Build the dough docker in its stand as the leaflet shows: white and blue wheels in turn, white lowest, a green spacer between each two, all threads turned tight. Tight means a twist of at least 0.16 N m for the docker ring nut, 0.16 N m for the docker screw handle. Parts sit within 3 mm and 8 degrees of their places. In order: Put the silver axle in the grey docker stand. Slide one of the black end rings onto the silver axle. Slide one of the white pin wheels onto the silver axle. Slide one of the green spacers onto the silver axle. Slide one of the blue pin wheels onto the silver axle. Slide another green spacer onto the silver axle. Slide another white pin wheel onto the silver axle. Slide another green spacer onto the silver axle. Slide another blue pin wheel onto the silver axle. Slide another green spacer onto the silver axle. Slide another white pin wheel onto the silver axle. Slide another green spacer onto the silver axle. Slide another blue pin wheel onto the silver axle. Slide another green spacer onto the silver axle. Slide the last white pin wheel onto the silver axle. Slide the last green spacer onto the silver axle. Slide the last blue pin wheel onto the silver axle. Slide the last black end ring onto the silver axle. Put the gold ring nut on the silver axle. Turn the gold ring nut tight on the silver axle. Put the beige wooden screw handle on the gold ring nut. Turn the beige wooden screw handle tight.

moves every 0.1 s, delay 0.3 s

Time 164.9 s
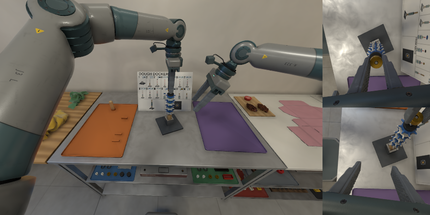C541 R536588355458591507515500599074e631532299 L507581378500600500493500600029e438508328 E501540

L499502499
L499499498
hold
L499499499
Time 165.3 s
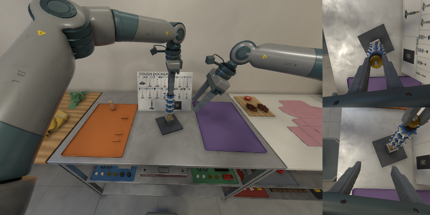C541 R536588355458591507515500599074e631532299 L507583378500600500493500600029e438509328 E501540

hold
hold
hold
L499499499501512500500
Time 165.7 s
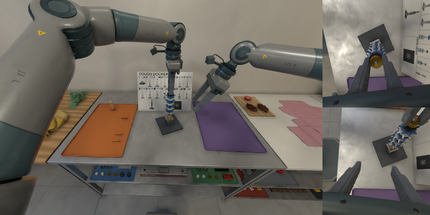C541 R536588355458591507515500599074e631532299 L507583378500600500493500600029e438509328 E501540

L499499499501525500500
L498499499501544500500
L498499499500557500500
L499499499500566500500
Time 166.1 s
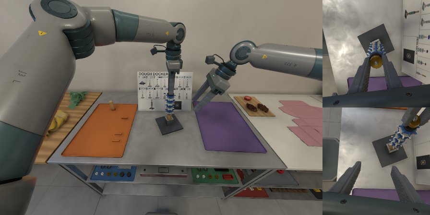C541 R536588355458591507515500599074e631532299 L507583378500600500500500600029e438509329 E501540

L499499499500568500500
L499499499500569500500
L499499499500570500500
L499499498500570500500
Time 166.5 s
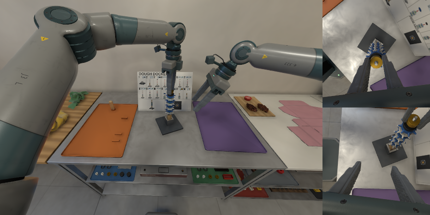C541 R536588355458591507515500599074e631531299 L507583378500600500562500578029e436514331 E501540

L499499498500570500500
L498499498500570500500
L498499498500570500500
L498499498500570500500
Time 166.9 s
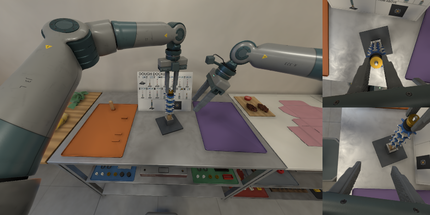C541 R536588355458591507515500599074e631531299 L507583378500600500600500507029e435519333 E501540

L498499498500570501500e504510504
L499499499500570501500
L499499499500570501500
L499499499500570501500
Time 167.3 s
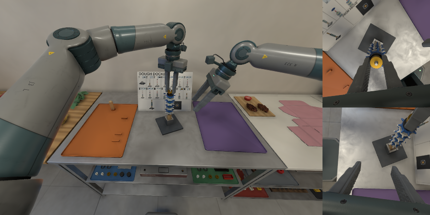C541 R536588355458591507515500599074e631531299 L507583378501600501572500431029e433523334 E501540

L498499499500570501500
L498499499500570501500
L498499499500570501500
L499499498500570501500
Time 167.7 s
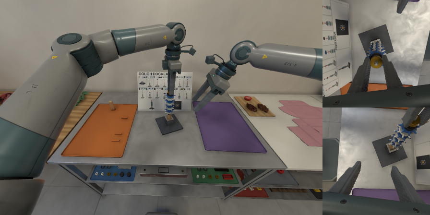C541 R536588355458591507515500599074e631531299 L507583378500600500497500400029e434526335 E501540

L499499498500570501500
L499499498500570501500
L498499499499570501500
L498499499499570501500
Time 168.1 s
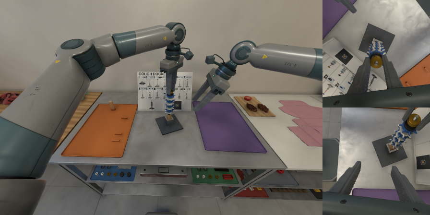C541 R536588355458591507515500599074e631531299 L507583378500600501424500436029e434529336 E501540

L498499499500568501500
L498499499500559501500
L498499498500546501500
L498499498501528501500
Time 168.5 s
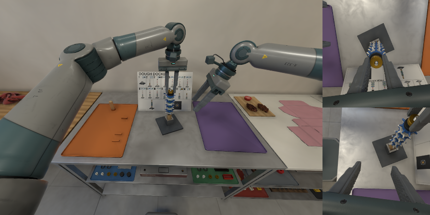C541 R536588355458591507515500599074e631531299 L507583378500600500401500514029e434532337 E501540

hold
L499499499
hold
hold
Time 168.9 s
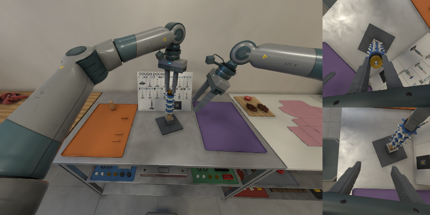C541 R536588355458591507515500599074e631531299 L507583378500600500420500560029e434533337 E501540

L499499499500501500511
hold
hold
hold
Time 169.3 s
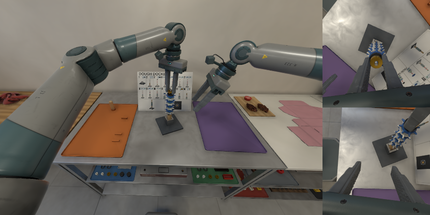C541 R536588355458591507515500599074e631532299 L507583378500600500421500561030e434533337 E501540

L499499499501498500500
L499499499501488500500
L498499499500475500500e502496499
L498499499500457499500
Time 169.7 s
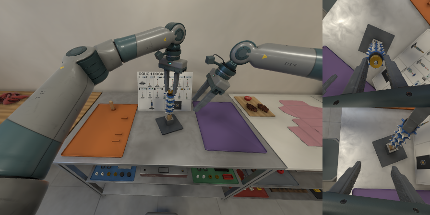C541 R536588355458591507515500599074e631532299 L507583378500600500421500562040e434533337 E501540

L498498498500443499500
L499499498500434499500
L499499499500431500500
L499499499500430500500
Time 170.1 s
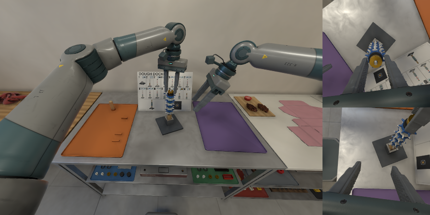C541 R536588355458591507515500599074e631532299 L507583378500600500403500523040e434531337 E501540

L499499499500430500500
L499499498500430499500
L499499498500430499500e502492498
L498499498500430499500
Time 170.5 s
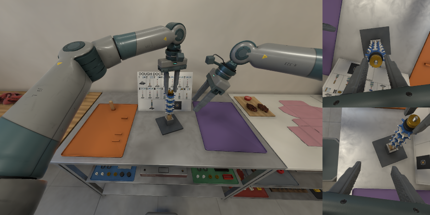C541 R536588355458591507515500599074e631532299 L507583378500600500417500444040e434529336 E501540

L498498499501430499500
L499499499501430499500
L499499499500430499500
L499499499500430500500
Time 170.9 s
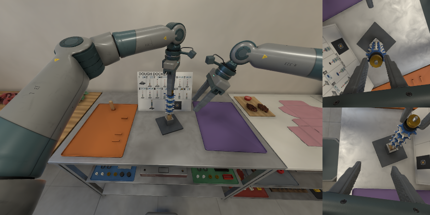C541 R536588355458591507515500599074e631532299 L507583378500600500487500401040e434526335 E501540

L499499499500430499500
L499499499500430500500
L499499498500430499500e504488496
L499498498500430500500
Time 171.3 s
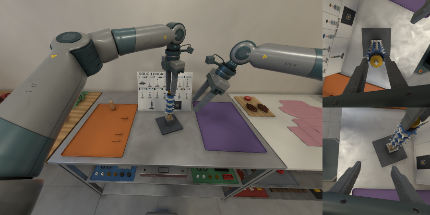C541 R536588355458591507515500599074e631532299 L507583378500600500565500424040e434523334 E501540

L499498498501430500500
L499499498500430500500
L498499499500430499500
L498499499500430499500
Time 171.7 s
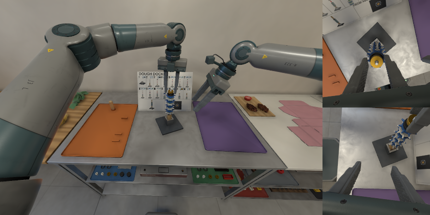C541 R536588355458591507515500599074e631531299 L507583378500600500600500497040e435519333 E501540

L498499499501430500500
L499499498500430500500
L499499498500432500500
L499499499500442499500
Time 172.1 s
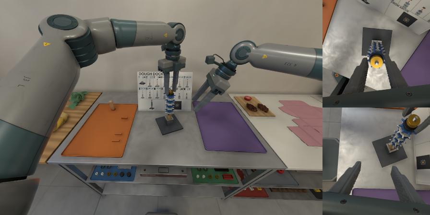C541 R536588355458591507515500599074e631531299 L507583378500600500569500572040e436514331 E501540

L499499499500455500500
L499499499500473500500
L499499499500487500500
hold
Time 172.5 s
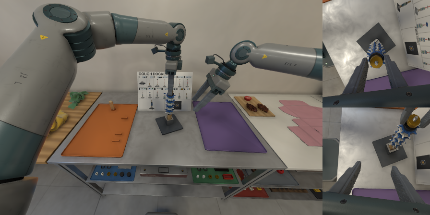C541 R536588355458591507515500599074e631531299 L507583378500600500504500600040e437511329 E501540

hold
hold
L498499499500500500482
hold
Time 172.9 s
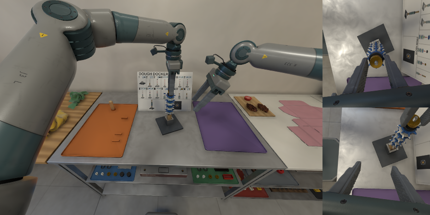C541 R536588355458591507515500599074e631531299 L507583378500600500493500600040e437510329 E501540

hold
hold
L499499498501500500492
hold
L499499498500502500500
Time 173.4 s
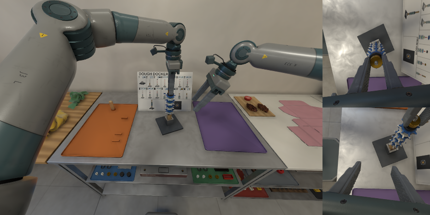C541 R536588355458591507515500599074e631531299 L507583379500600500493500600028e437510329 E501540

L499499499500512500500
L499499499500525500500
L499499499500543500500
L498499499500557500500
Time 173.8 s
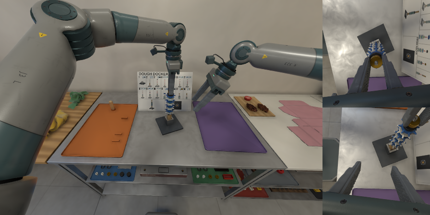C541 R536588355458591507515500599074e631531299 L507583378500600500497500600028e437510329 E501540

L498499499500565500500
L498499499500568500500
L498499498500569500500
L499499498500570500500e500513505
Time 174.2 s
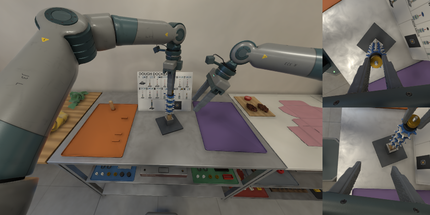C541 R536588355458591507515500599074e631531299 L507583378500600500554500584028e436514331 E501540

L499499498500570501500
L499499498500570501500
L498499498500570501500
L498499499500570501500
